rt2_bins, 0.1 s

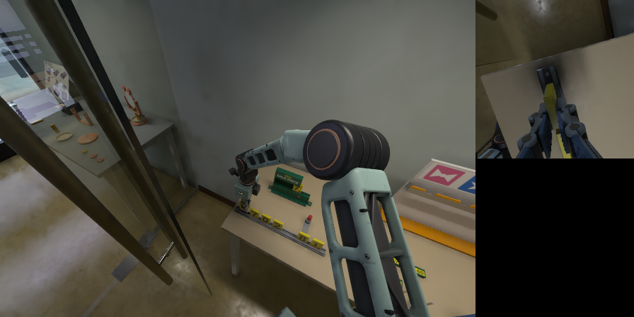R 306 483 867, 0 0 -100, 96 28 0, 9. Base. Camera -22 195 1575, 50 52 -69, 72 -69 0

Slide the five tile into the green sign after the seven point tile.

0 129 128 143 128 128 128 255 128 128 128
